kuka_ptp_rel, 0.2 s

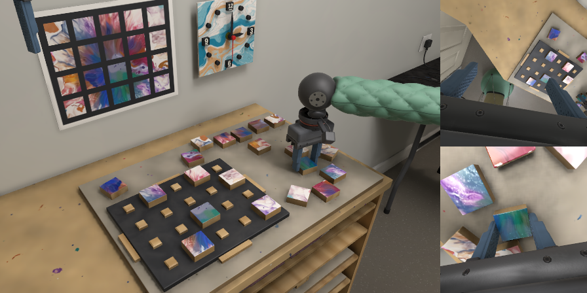R joints 80 89 -77 113 90 -92 -128, 597 -617 34, 0 0 -100, 47 88 0, 47. L joints 119 9 -92 59 -67 106 -128, 872 -67 431, 0 0 -100, 0 -100 0, 110. Torso joints 559. Camera 334 146 611, 48 -68 -56, -81 -58 1

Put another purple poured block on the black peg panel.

R: PTP_REL {A1 0.70, A2 -0.13, A3 1.09, A4 -0.08, A5 0.75, A6 -1.69, A7 0.33}
R: GRIP(41.1)
